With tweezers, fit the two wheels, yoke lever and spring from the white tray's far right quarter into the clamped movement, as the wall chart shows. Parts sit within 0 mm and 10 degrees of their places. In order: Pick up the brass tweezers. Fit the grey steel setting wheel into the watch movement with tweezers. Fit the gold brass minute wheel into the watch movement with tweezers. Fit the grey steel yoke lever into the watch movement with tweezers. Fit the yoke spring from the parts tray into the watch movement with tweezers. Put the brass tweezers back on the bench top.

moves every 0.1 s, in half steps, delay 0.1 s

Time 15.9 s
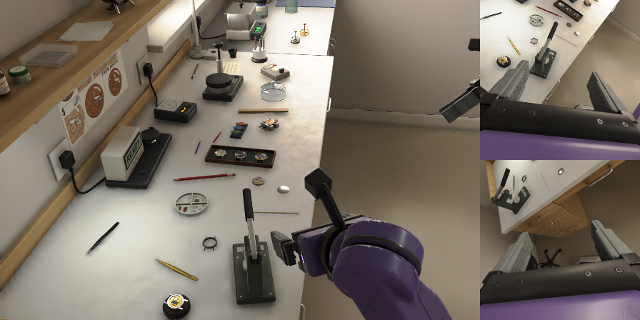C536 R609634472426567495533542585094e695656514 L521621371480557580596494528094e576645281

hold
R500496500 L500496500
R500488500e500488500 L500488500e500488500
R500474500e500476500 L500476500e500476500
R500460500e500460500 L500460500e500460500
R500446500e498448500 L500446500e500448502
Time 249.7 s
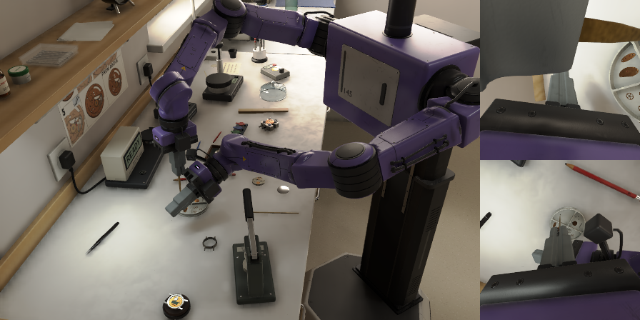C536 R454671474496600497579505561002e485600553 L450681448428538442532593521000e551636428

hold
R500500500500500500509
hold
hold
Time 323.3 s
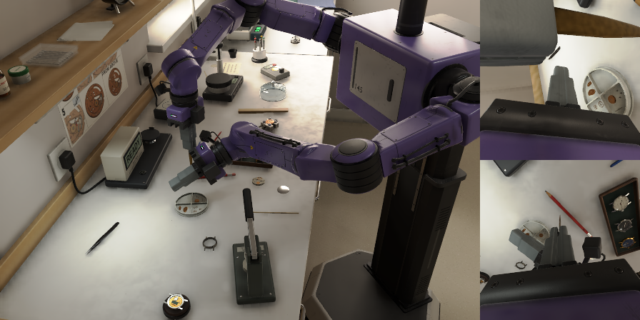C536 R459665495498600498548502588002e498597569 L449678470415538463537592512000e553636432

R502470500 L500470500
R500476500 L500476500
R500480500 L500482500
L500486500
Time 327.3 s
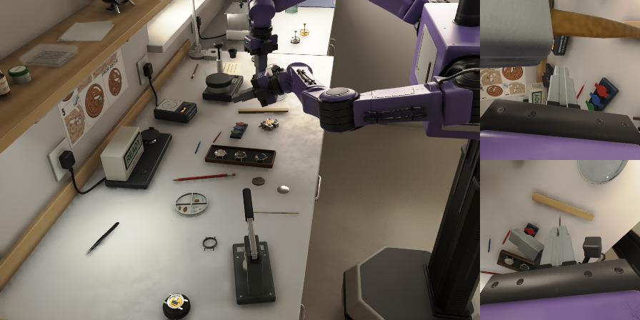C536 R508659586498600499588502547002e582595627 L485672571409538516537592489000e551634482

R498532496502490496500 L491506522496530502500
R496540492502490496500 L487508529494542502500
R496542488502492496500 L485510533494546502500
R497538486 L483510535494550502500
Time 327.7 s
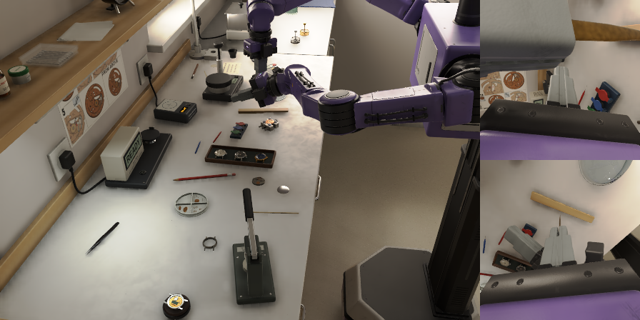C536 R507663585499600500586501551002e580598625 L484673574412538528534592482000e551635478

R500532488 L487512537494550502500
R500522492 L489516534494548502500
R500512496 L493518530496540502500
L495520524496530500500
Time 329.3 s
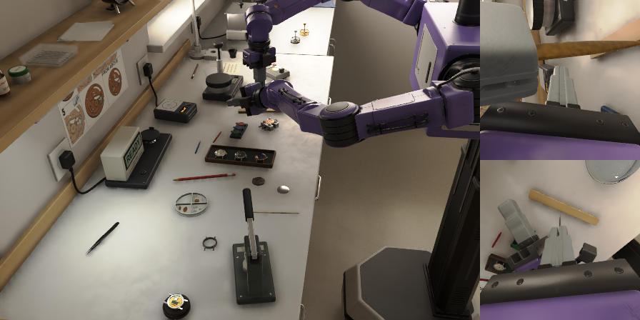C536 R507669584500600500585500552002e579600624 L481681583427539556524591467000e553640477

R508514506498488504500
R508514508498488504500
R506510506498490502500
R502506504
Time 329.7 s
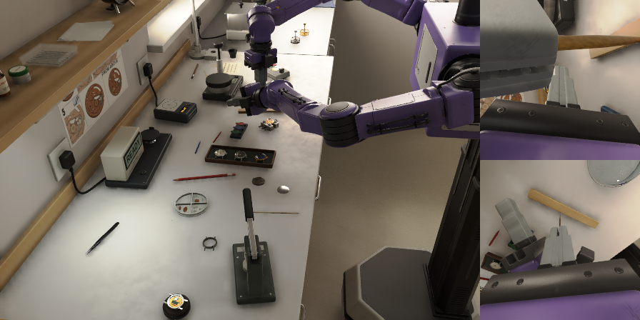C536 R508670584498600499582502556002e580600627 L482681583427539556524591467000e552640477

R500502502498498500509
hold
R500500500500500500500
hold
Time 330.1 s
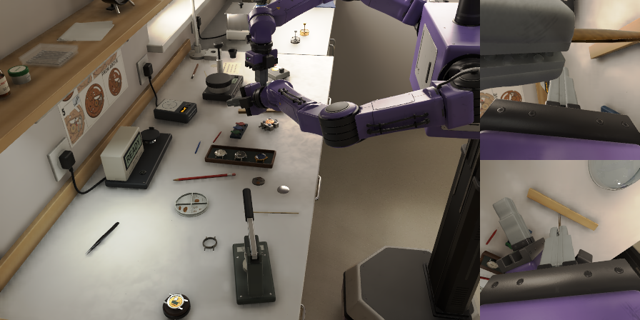C536 R508671585498600498581503558002e580601628 L481681583427539556524591467000e552640477

hold
hold
hold
R502500500498500502500
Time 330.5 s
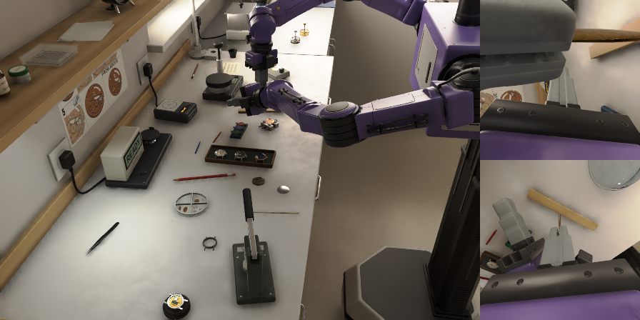C536 R508671585498600499581502558002e580601628 L481681583427539556524591467000e552640477

R502500502
hold
hold
hold
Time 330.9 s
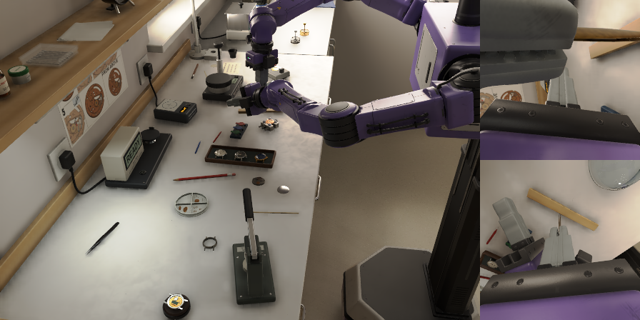C536 R508671585497600498581504558002e581601629 L482681583427539556524591467000e552640477

hold
hold
hold
hold
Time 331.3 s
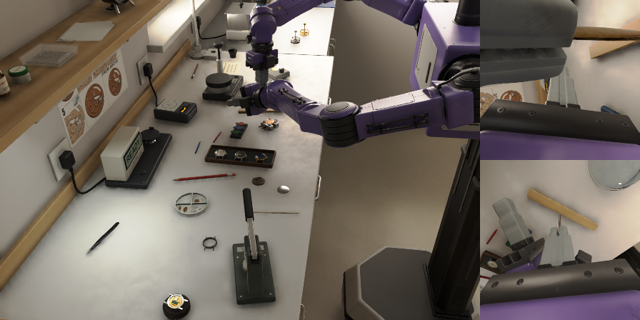C536 R508671585497600498581504558002e581601629 L481681583427539556524591467000e552640477

hold
R502500500498500502500
hold
R502500502
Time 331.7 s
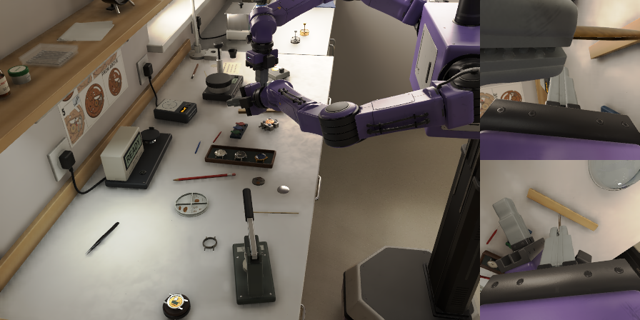C536 R508671585497600497581504558002e581601629 L481681583427539556524591467000e552640477

hold
hold
hold
hold
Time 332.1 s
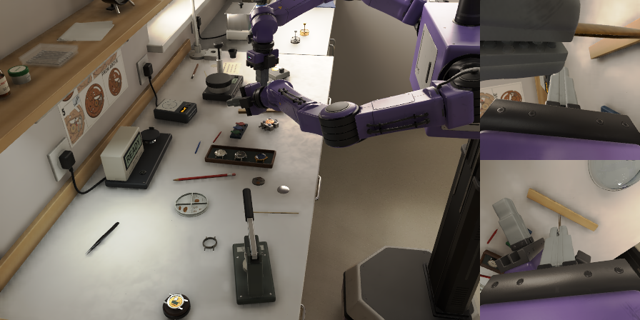C536 R508671585496600497581505558002e581601630 L482681583427539556524591467000e552640477

hold
R500500498
R500500498502500500500
hold
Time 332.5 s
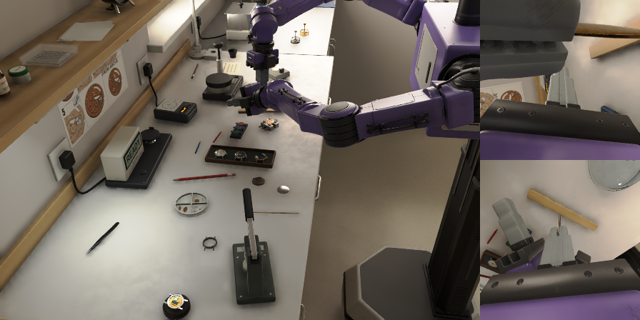C536 R508671585496600497581505558002e581601629 L482681583427539556524591467000e552640477

hold
hold
hold
hold
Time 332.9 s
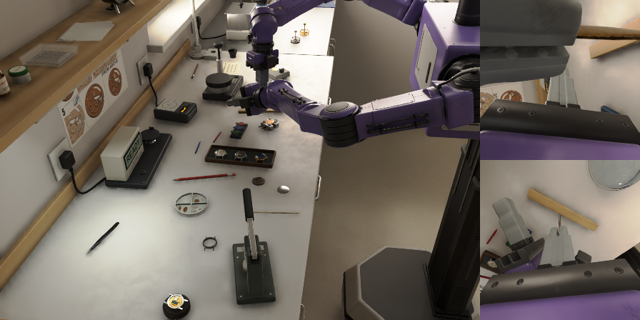C536 R508671585496600498581504558002e581601629 L481681583427539556524591467000e552640477

hold
hold
hold
R500502500
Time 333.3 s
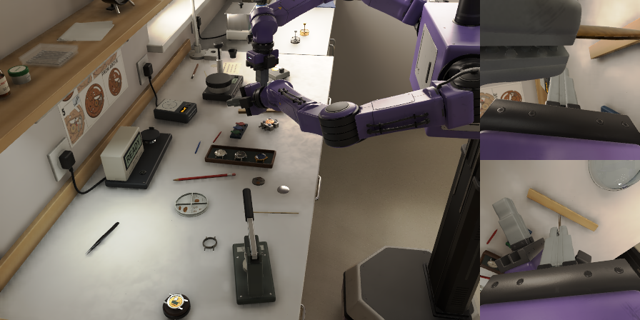C536 R508671585496600498581504558002e581601629 L481681583427539556524591467000e552640477

hold
hold
hold
hold
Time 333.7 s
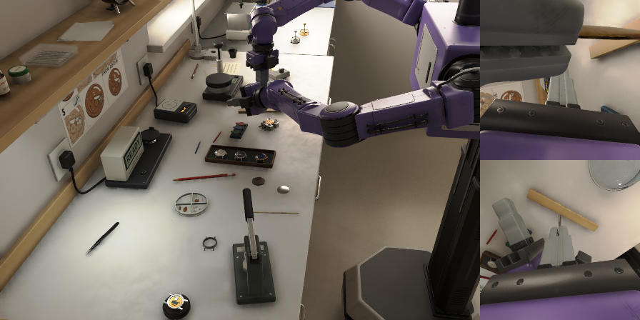C536 R508672585496600498581504558002e581601629 L481681583427539556524591467000e552640477

hold
hold
hold
R500500500500500500507
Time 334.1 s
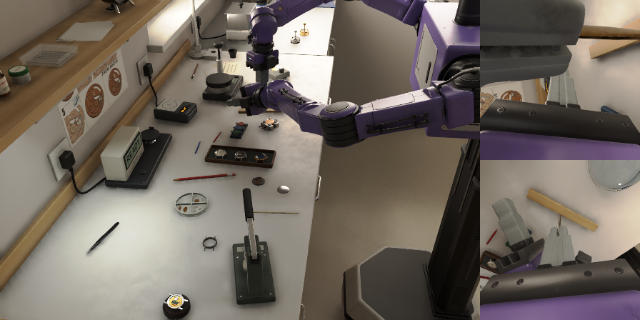C536 R508672585496600498581504558002e581601629 L482681583427539556524591467000e552640477

hold
hold
hold
hold
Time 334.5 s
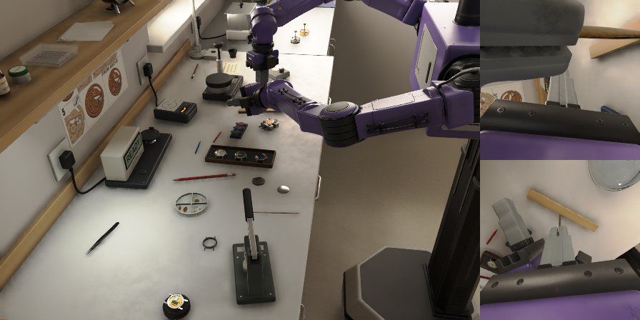C536 R508672585496600498581504558002e581601629 L482681583427539556524591467000e552640477

hold
hold
R500500500500500500504
hold
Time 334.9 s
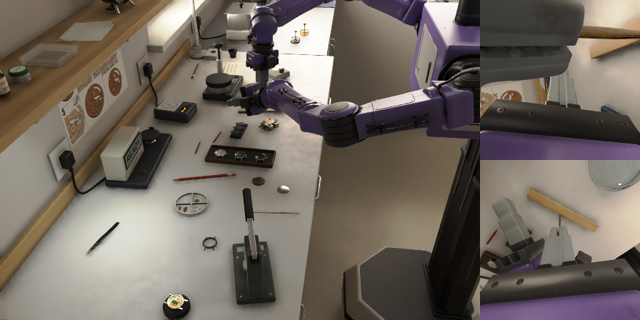C536 R508672585496600498581504558002e581601629 L482681583427539556524591467000e552640477

hold
hold
hold
hold
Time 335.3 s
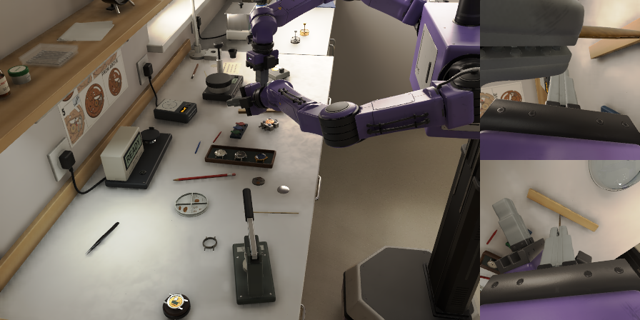C536 R508672585496600498581504558002e581601629 L482681583427539556524591467000e552640477

hold
R502500500500500500490
hold
hold
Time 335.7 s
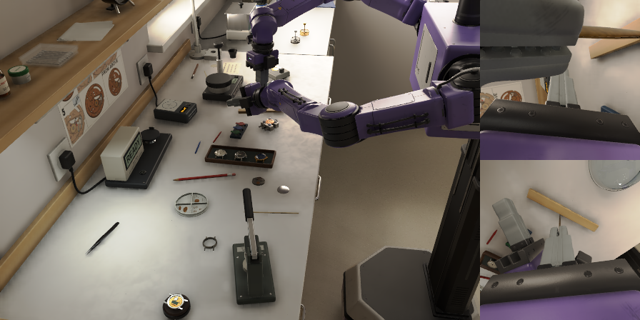C536 R508672585496600498581504558002e581601629 L482681583427539556524591467000e552640477

hold
hold
hold
hold
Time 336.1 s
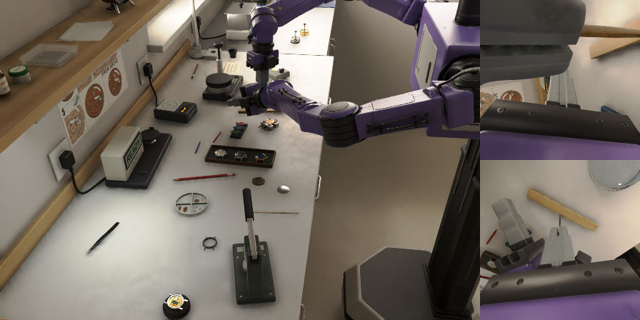C536 R509672585496600498581504558002e581601629 L482681583427539556524591467000e552640477

R500498500
hold
R500496500
hold
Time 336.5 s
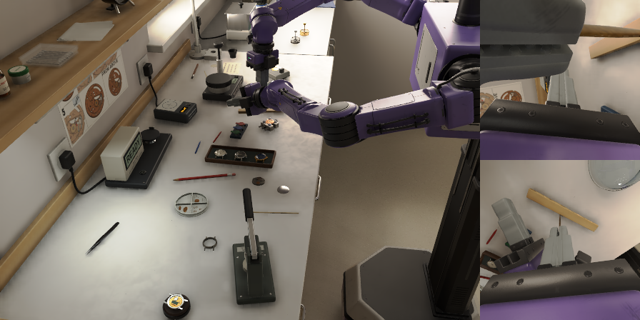C536 R508671585496600498581504558002e581601629 L481681583427539556524591467000e552640477

hold
hold
hold
hold
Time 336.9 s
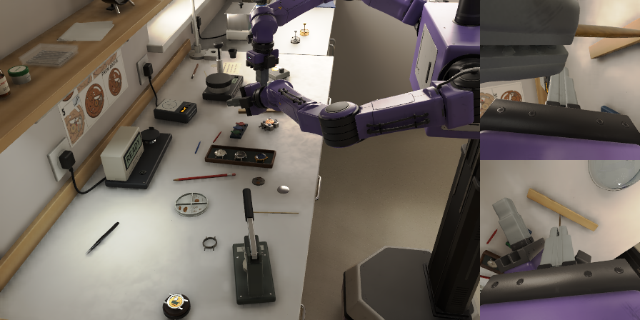C536 R508671585496600498581504558002e581601629 L481681583427539556524591467000e552640477

hold
R500496500 L500496496
R500492500 L502490492500496500500
R502484498 L505484480500492500500
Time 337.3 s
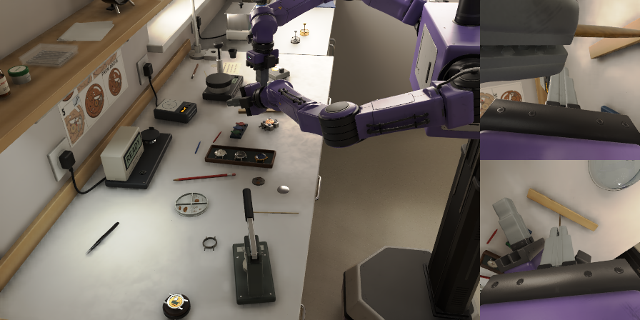C536 R508671585496600498581504558002e581601629 L482681583427539556524591467000e552640477

R502476496 L511482468500486500500
R504472490 L516482451500480500500
R505468486 L520482439500472500500
R509470476500502500500 L525486427500468500500
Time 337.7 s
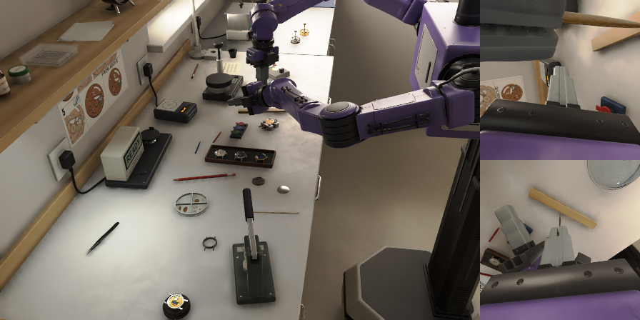C536 R509668585496600498581504558002e582599629 L483679578423539550526591469000e552638472

R513474469 L527490419500464500500e498492462
R516480461500504498500 L528498413500462500500
R518484455500506498500 L528504413500462500500
R518490449 L527508419500464500500
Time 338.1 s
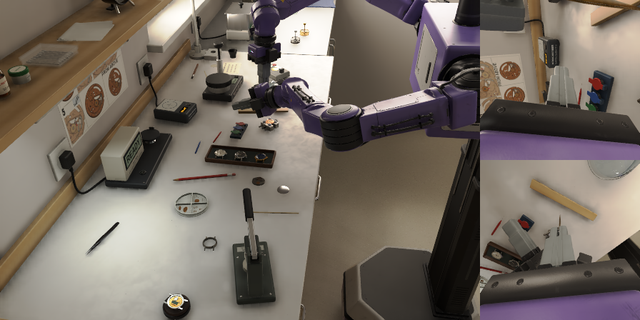C536 R511664580497600498582504557002e581597627 L487677566415539536531591474000e552637466

R520494447502506498500 L523512427500466500500
R520500449 L520512441500472500500
R518502453500504498500 L516512453500478500500
R514504461500504500500 L511510468500484500500
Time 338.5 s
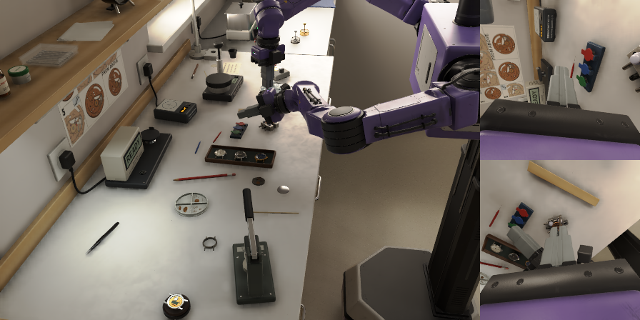C536 R513663572497600499583503555002e580596624 L491679555410539521535591480000e552636463

R513506469 L507508480
R509506478500502500500
R505506486
R504504492
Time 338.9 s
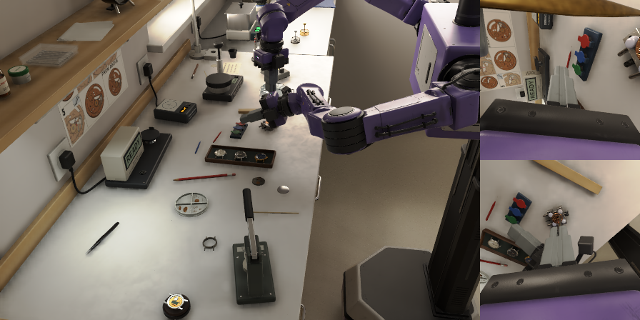C536 R515664567497600499584503554002e579596622 L492680552409539517536591482000e552636462

R502502496
hold
hold
hold
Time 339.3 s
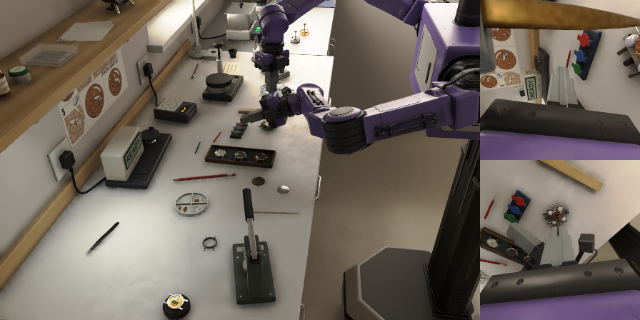C536 R516664567498600498584503554002e579596622 L492680552409539516536591482000e552635462

R500504498496500498500
R498508498492500494500
R498512498488500492500
R496514498488500492500
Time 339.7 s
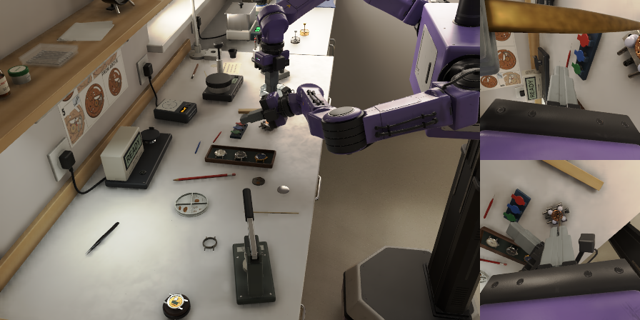C536 R515665566499600496584503554002e579598623 L492680552409539516536591482000e552635462

R498510498490500494500
hold
hold
hold
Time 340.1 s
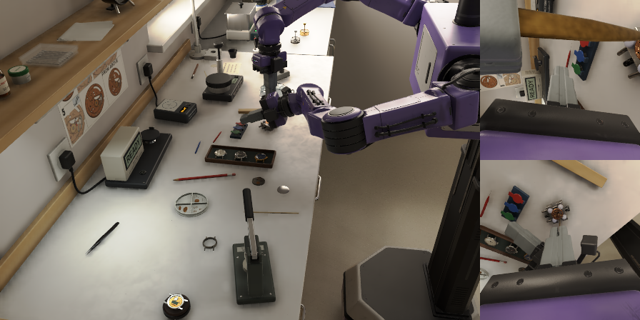C536 R515666566502600491585503553002e579599623 L492680552409539516536591482000e552635462

hold
R500500500
hold
hold
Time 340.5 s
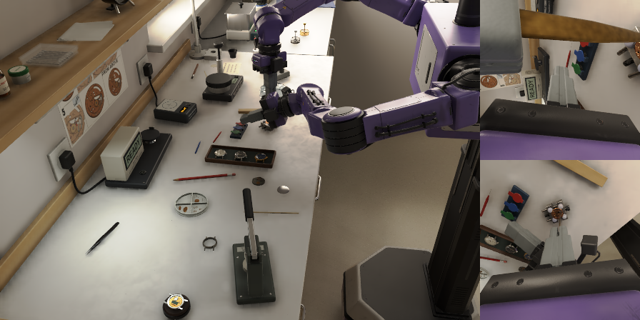C536 R515666566502600491585503553002e579599623 L492680552409539516536591482000e552635462

R500500500502500498500
R500500500502502498500
hold
hold
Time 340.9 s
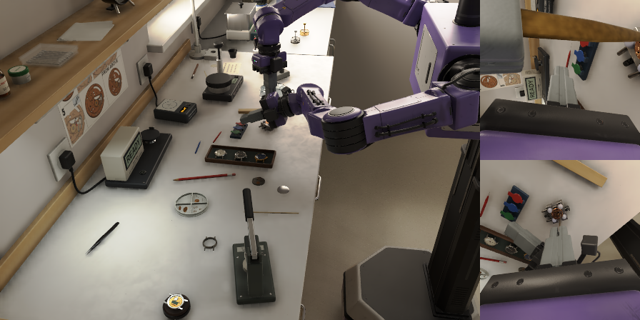C536 R515667566503600491585502553002e578599623 L492680552409539516536591482000e552635462

hold
hold
hold
hold
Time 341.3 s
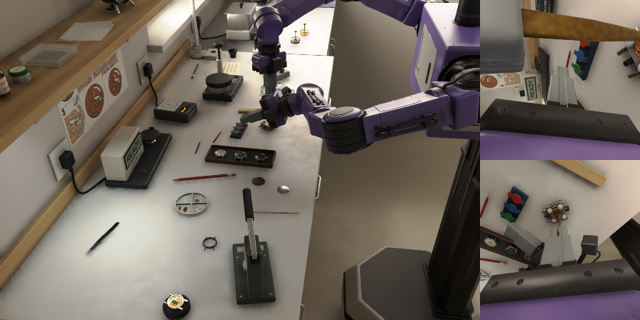C536 R515667566503600492585502553002e578599623 L492680552409539516536591482000e552635462

hold
R502500500
R502500500498498502500
hold
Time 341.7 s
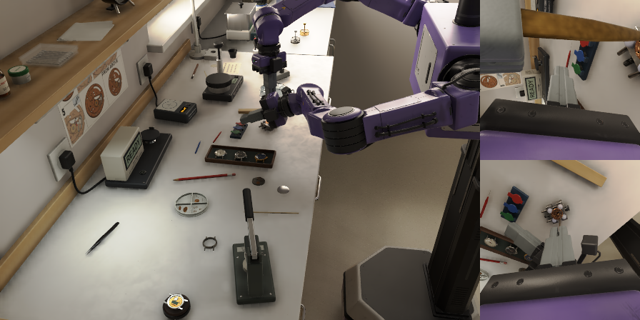C536 R515667566503600492585502553002e578599623 L492680552409539516536591482000e552635462

hold
hold
hold
hold
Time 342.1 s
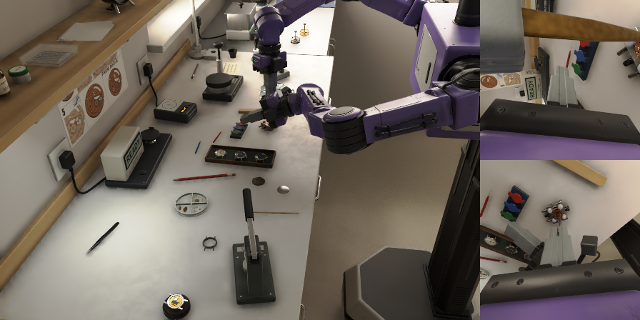C536 R515667566502600491585503553002e579599623 L492680552409539516536591482000e552636462

hold
hold
R502500500
R502500502498498502500
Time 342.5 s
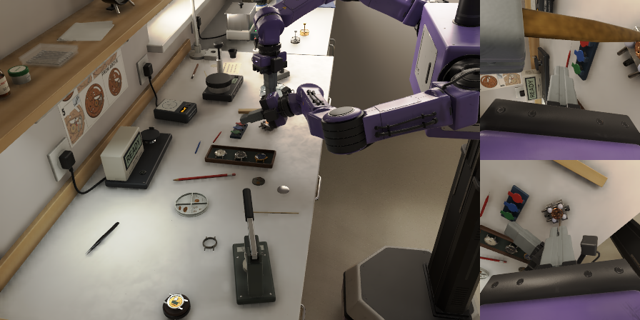C536 R515667566502600491585503553002e579600623 L492680552409539516536591482000e552635462

hold
hold
hold
hold
